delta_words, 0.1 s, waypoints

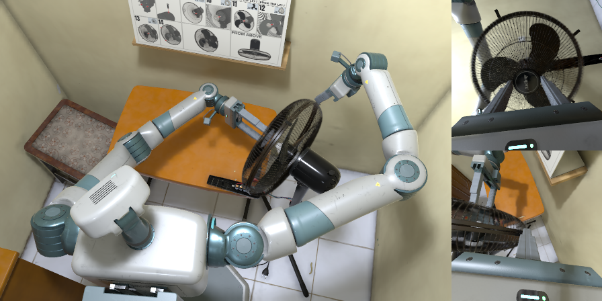R 285 1194 770, -38 91 16, 64 13 76, 0. L 97 1270 672, 76 1 -65, -1 100 1, 77. Base. Camera 2259, -3 90 44, 100 3 0

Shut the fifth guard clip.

R right 23 up 14 away 16 tipaway 0 open 1 L up 1 tipaway 0 close 10 B500500500
